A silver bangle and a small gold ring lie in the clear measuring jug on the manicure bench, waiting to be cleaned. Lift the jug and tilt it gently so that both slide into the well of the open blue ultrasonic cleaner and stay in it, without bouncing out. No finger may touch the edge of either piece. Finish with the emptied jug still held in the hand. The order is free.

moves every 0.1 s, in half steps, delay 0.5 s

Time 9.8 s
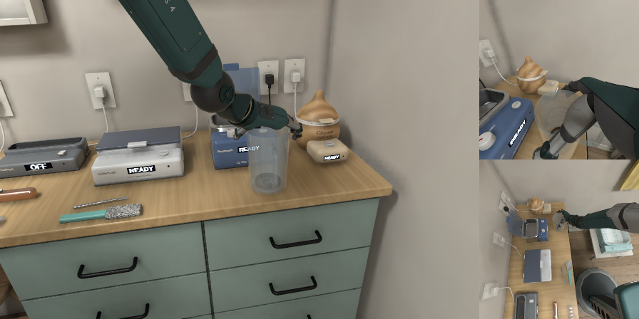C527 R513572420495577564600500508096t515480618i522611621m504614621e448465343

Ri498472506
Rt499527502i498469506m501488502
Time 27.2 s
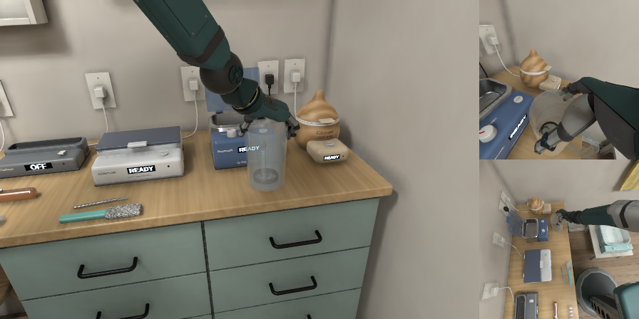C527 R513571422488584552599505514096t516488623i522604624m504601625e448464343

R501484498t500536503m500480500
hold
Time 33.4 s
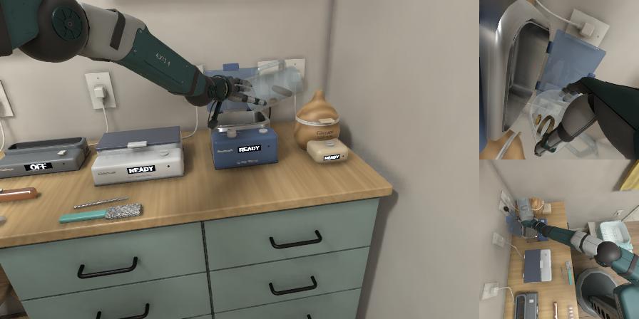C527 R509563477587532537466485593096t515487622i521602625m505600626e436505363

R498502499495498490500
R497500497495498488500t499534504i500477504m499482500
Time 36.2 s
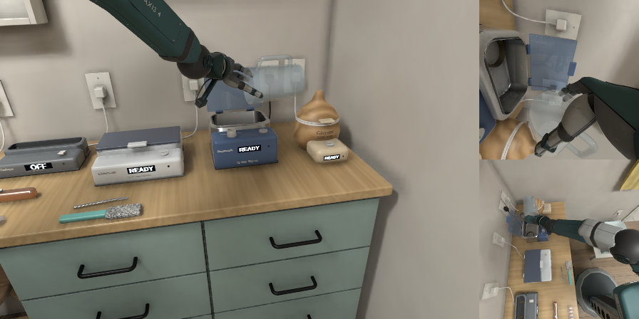C527 R508553465578555530479478595096t515486622i522603625m504600626e436480360

R505474475515522539500
R505476478515524539500
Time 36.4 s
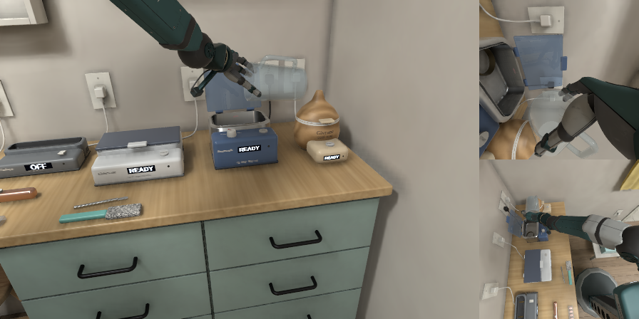C527 R508551463572563528487473595096t515486622i522603625m504600626e437475358

R507476477513524537500
R507478477513524537500
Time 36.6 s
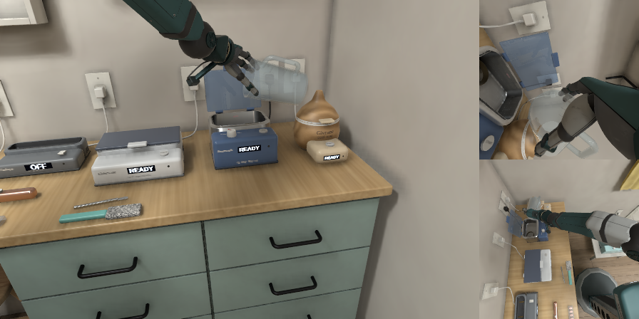C527 R508547460562574526502466594096t515486622i522603625m504600626e437471356

R505482478513526537500
R505482478513526537500t500532504
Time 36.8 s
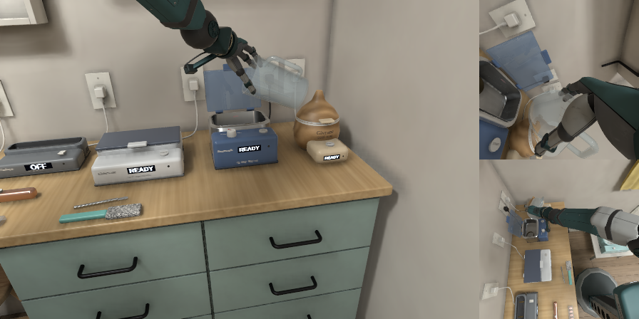C527 R508545457552582525516462591096t515486622i522603625m504600626e437467354

R505484478514528536500
R505484478514528536500
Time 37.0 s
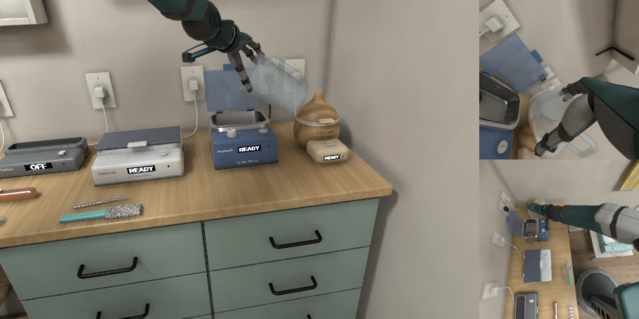C527 R508543455544586525526461588096t515486622i522603625m504600626e437465352

R505486478513528534500
R505488478513528534500
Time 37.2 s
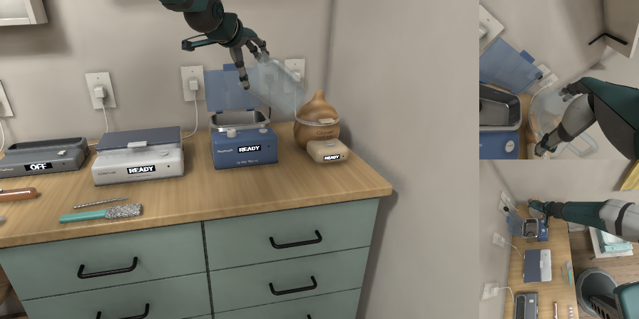C527 R509541452531591526543462582096t515486622i522603625m504600626e437462350

R506490481513530534500
R506492481513530534500
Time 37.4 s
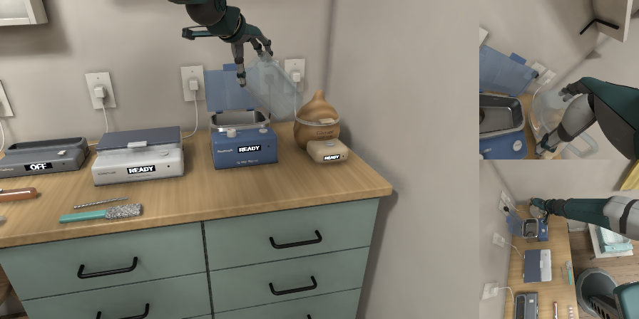C527 R509539450521594528556465575096t515486622i522603625m504600626e438460349

R506494481513530532500
R504494483511530530500
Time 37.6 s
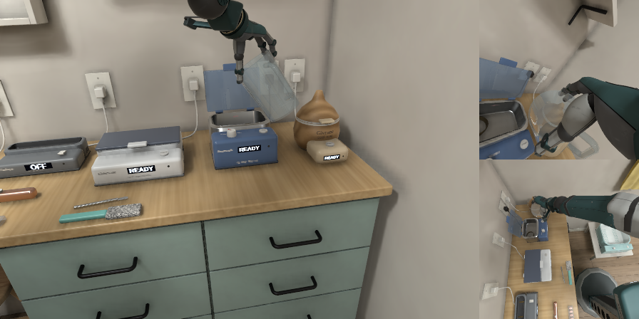C527 R509538448512594532568469567096t515486622i522603625m504600626e438458348

R503496484512528529500
R503496487509524523500
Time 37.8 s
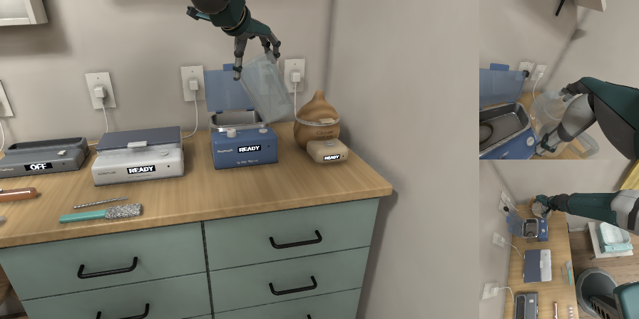C527 R509537447505594534576474560096t515486622i522603625m504600626e438457346

R502498488507520519500
R502498491505514512500
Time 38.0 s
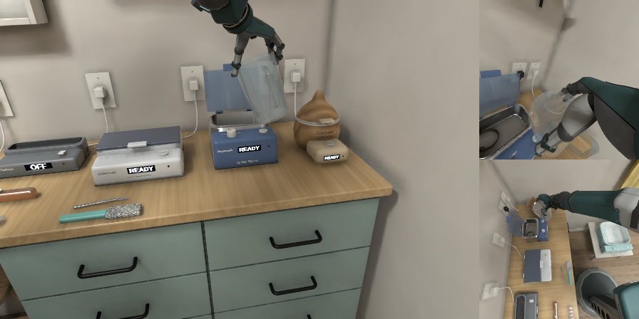C527 R509536445495592540587484547096t515486622i522603625m503600626e438456345

R501500496502508507500
hold
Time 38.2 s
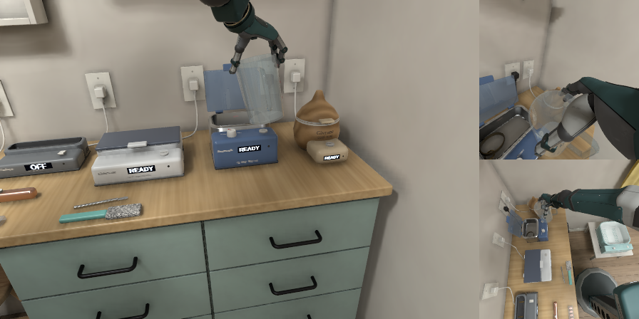C527 R509535443489589545593493537096t515486622i522603625m503600626e438455344

R501500498
hold
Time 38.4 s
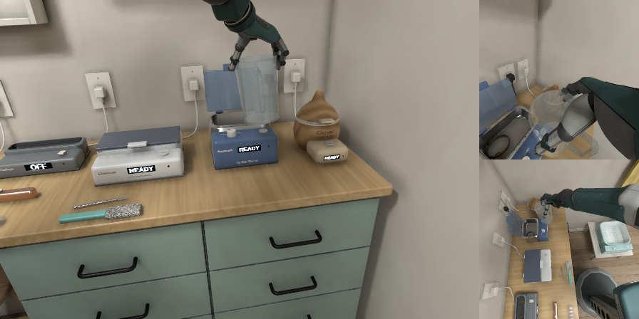C527 R509535442487587548595498530096t515486622i522603625m503600626e439455344

R501498498500500500500
hold
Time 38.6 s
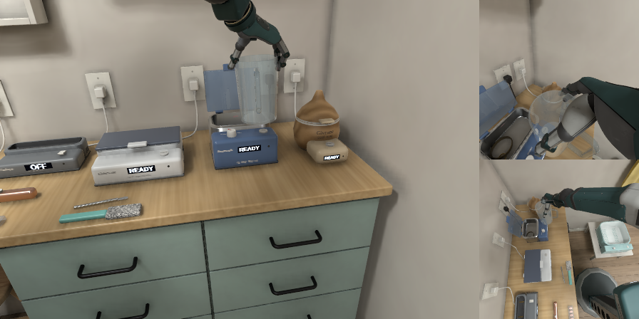C527 R509535442485585551597503524096t515486622i522603625m503600626e439454343

Ri498474503m501482500
R498500499
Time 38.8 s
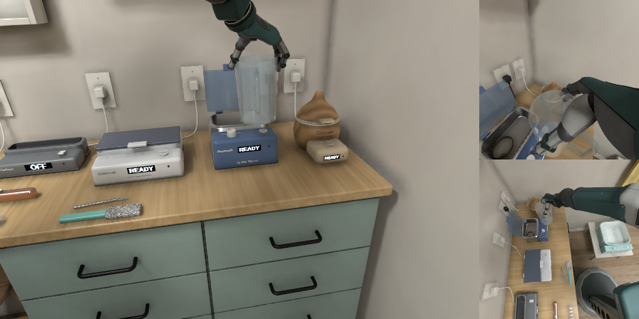C527 R509535442484585551597504523096t515486622i522603625m503600626e439454343

hold
hold
hold
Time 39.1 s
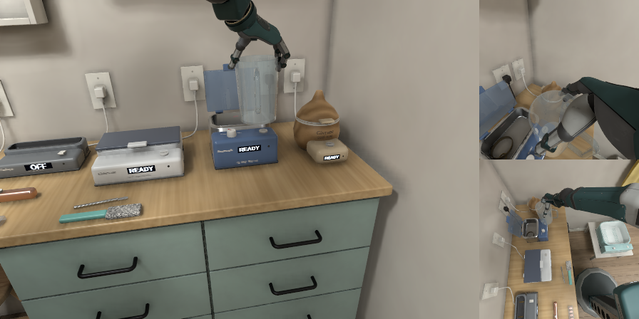C527 R509535441484585551597504523096t515486622i522603625m503600626e439454343

hold
hold
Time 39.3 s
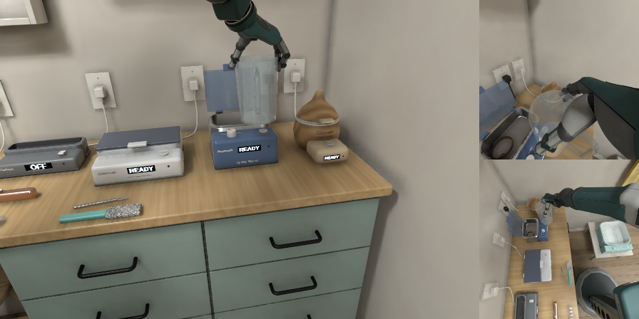C527 R509535442484585551597504523096t515486622i522602625m504600626e439454343

hold
hold
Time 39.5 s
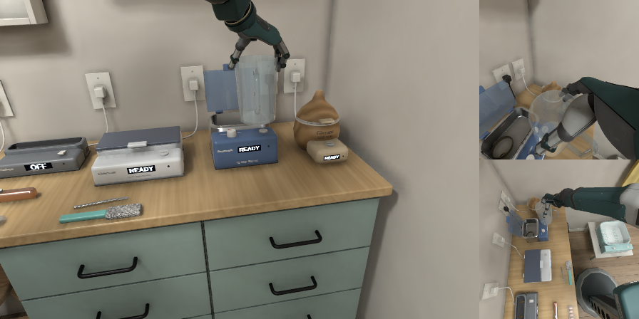C527 R509535441484585551597504523096t515486622i521601625m504600626e439454343

hold
hold
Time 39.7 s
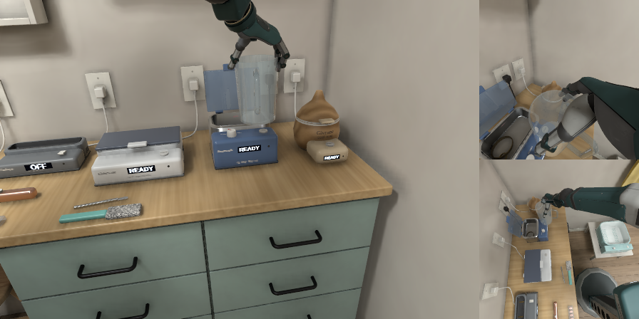C527 R509535441484585551597504523096t515486622i521601625m504600626e439454343

hold
hold
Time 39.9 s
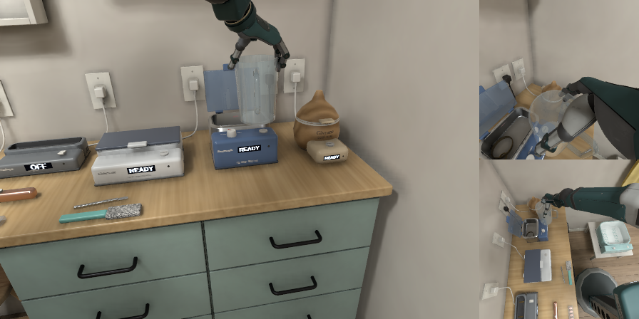C527 R509535441484585551597504523096t515486622i521601625m504600626e439454343

hold
hold
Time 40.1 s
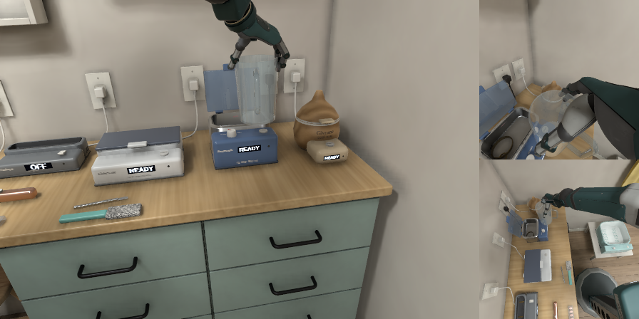C527 R509535441484585551597504523096t515486622i521601625m504600626e439454343

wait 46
Rt499532504i500475503m500481500
hold
hold
hold
hold
hold
hold
hold
hold
hold
hold
hold
hold
hold
hold
hold
hold
hold
hold
hold
hold
hold
hold
hold
hold
Rt501532504i498475503
hold
hold
hold
hold
hold
hold
hold
hold
hold
Rt499532504
hold
hold
hold
hold
hold
hold
hold
hold
Rt498532504m501481500
hold
hold
hold
hold
hold
hold
hold
hold
hold
hold
hold
hold
hold
hold
hold
hold
hold
hold
hold
hold
hold
hold
hold
hold
hold
hold
hold
hold
hold
Rt500532504
done
